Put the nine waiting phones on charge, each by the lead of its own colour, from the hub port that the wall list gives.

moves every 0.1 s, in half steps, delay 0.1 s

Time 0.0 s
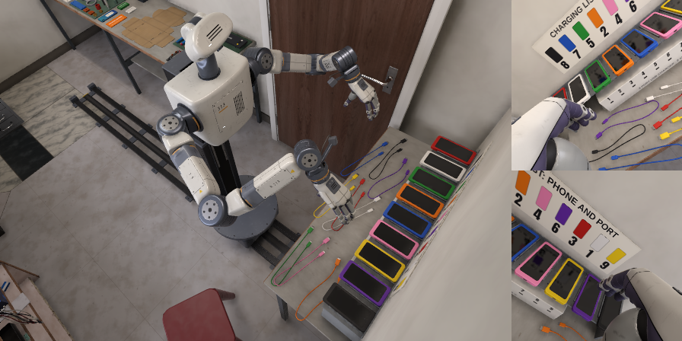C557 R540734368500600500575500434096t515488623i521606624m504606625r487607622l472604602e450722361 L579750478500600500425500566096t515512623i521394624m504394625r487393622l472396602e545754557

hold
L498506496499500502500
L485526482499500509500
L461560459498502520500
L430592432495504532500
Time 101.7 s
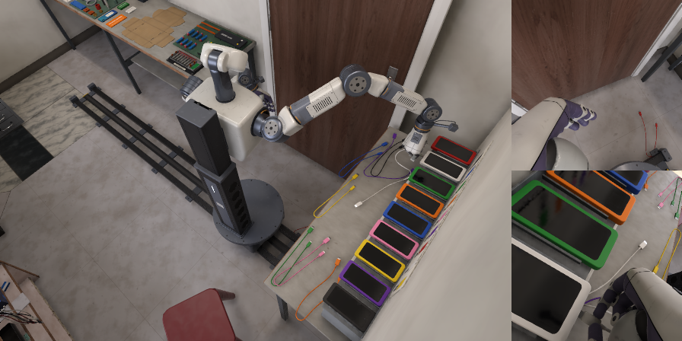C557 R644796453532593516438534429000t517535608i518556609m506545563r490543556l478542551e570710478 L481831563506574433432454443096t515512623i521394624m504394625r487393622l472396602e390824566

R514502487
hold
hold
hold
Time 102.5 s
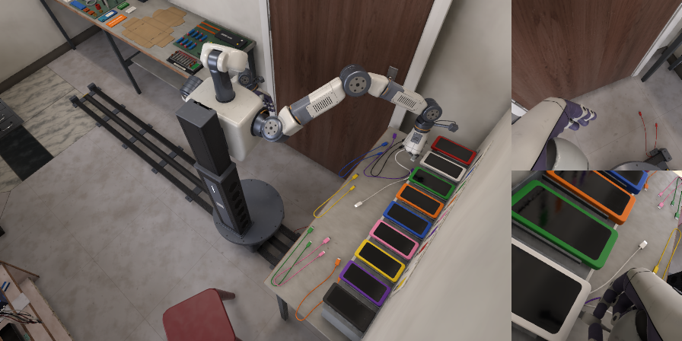C557 R644796453533593516438534429000t517535608i518556609m506545563r490543556l478542551e570710478 L481831563506574433432454443096t515512623i521394624m504394625r487393622l472396602e390824566

hold
hold
hold
hold
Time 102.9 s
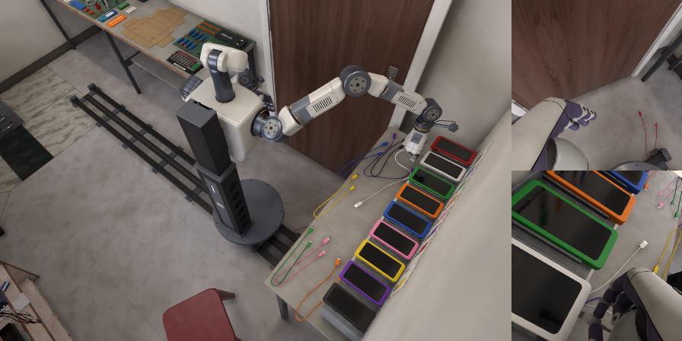C557 R644796453533593516438534429000t517535608i518556609m506545563r490543556l478542551e570710478 L481831563506574433432454443096t515512623i521394624m504394625r487393622l472396602e390824566

hold
R516502484
hold
hold
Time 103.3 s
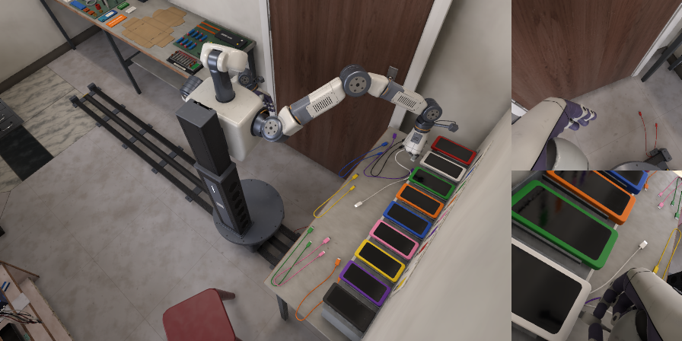C557 R644796453532593516438534429000t516535607i518556609m506545563r490543556l478542551e570710478 L481831563506574433432454443096t515512623i521394624m504394625r487393622l472396602e390824566

hold
hold
R518502485
hold
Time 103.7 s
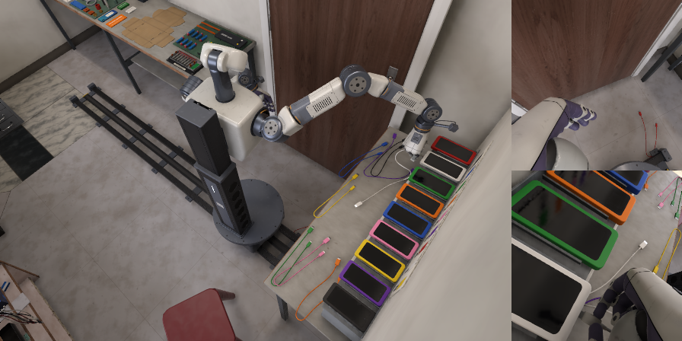C557 R644796453533593516438534429000t516535607i518556609m506545563r490543556l478542551e570710478 L481831563506574433432454443096t515512623i521394624m504394625r487393622l472396602e390824566

hold
R508502491t506528476i508471474
R501500498t505524481i507473479l500500499
R496500502t504521484i506477483m500500499r500500499
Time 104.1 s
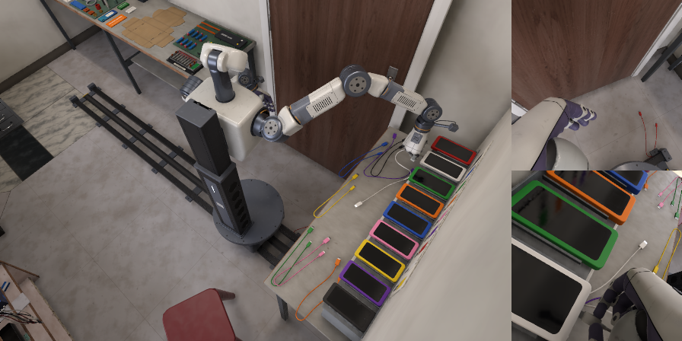C557 R644796453533593516438534429000t516535607i518556609m506545563r490543556l478542551e570710478 L481831563506574433432454443096t515512623i521394624m504394625r487393622l472396602e390824566

R493500505t503517488i504480487l500501499
R492500507t502514490i503484490
R491498508t501510493i502488494
R494498506t501506495i501494497
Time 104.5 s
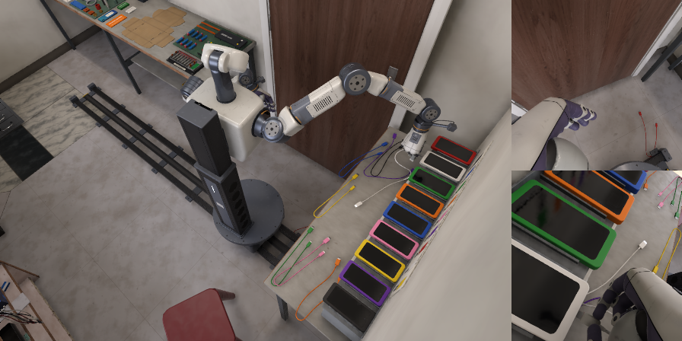C557 R643797454533593515438534429001t517534608i519554609m506545562r490543555l477542550e569708480 L482831562506574433432454443096t515512623i521394624m504394625r487393622l472396602e390824566

hold
Rt500506495m500500501r500500501l501499501
Rt501506496i500495497
Rt501505496m500499502
